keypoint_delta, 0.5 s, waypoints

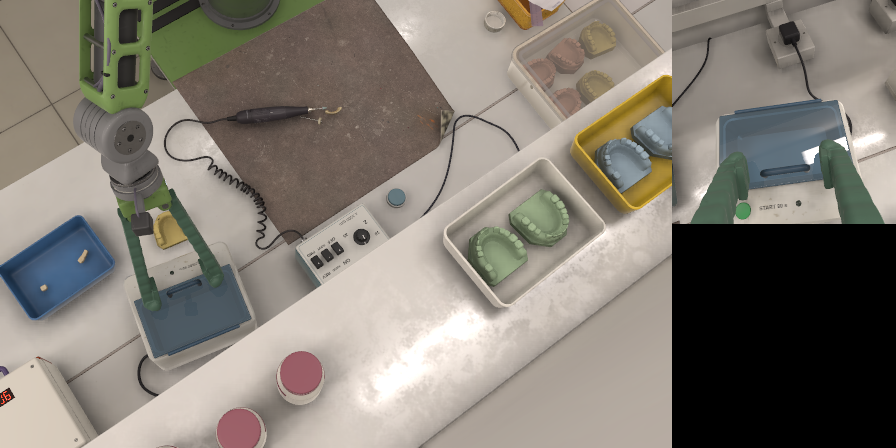R -168 1188 284, 19 88 -43, -92 0 -40, 78. Camera 1356, 6 95 31, 100 -6 0

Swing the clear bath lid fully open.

R501507497476499489524499509
